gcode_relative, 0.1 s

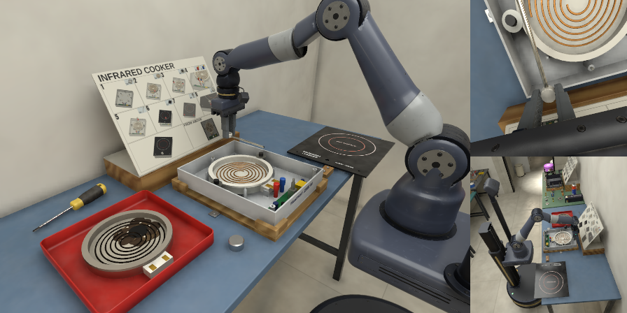R 619 45 104, -1 0 -100, 0 100 0, 21. Base. Camera 41 719 466, 57 -69 -45, -77 -63 0

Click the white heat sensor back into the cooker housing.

G91 G1 X-0.4 Y21.4 Z-1.6 A0.0 B0.0 C0.0 S0.0
